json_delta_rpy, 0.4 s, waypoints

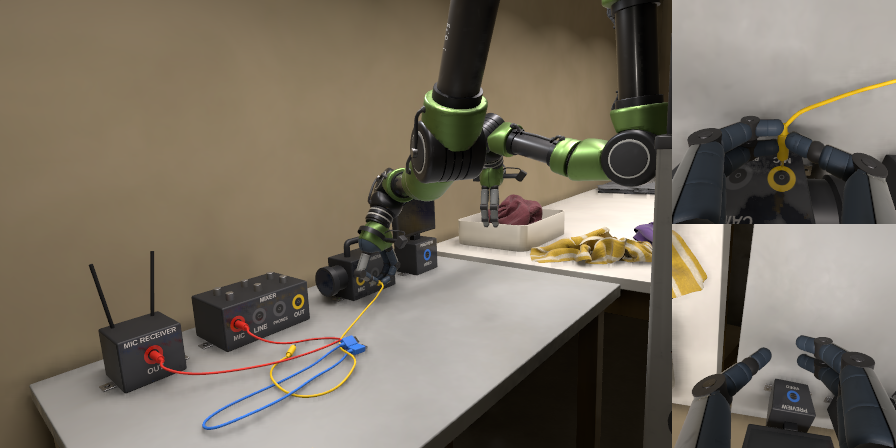R 400 -331 152, 0 0 -100, -34 94 0, 27, tips 0 -23 146, 12 21 146, -12 21 146. L 506 5 43, 1 0 -100, 3 100 0, 3, tips 0 10 126, 12 -9 130, -12 -11 130. Base. Camera -209 768 385, 73 -66 -18, -68 -73 -7

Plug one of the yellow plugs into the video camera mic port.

{"right": {"position": {"x": 0.1, "y": 0.3, "z": 0.0}, "rotation": {"roll": 0.2, "pitch": 0.0, "yaw": -0.3}, "grip": 0.22, "thumb": {"thumb_x": 0.0, "thumb_y": 0.3, "thumb_z": 0.0}, "index": {"index_x": 0.0, "index_y": -0.2, "index_z": 0.1}, "middle": {"middle_x": 0.0, "middle_y": -0.2, "middle_z": 0.1}}, "left": {"position": {"x": 28.5, "y": -0.5, "z": 2.3}, "rotation": {"roll": -0.3, "pitch": 0.1, "yaw": -0.1}, "grip": 0.00, "thumb": {"thumb_x": 0.0, "thumb_y": -13.8, "thumb_z": -9.3}, "index": {"index_x": 0.0, "index_y": 14.0, "index_z": -8.0}, "middle": {"middle_x": 0.0, "middle_y": 13.4, "middle_z": -7.8}}, "base": {"forward": 0.3, "left": 0.1, "turn_left": -0.1}}
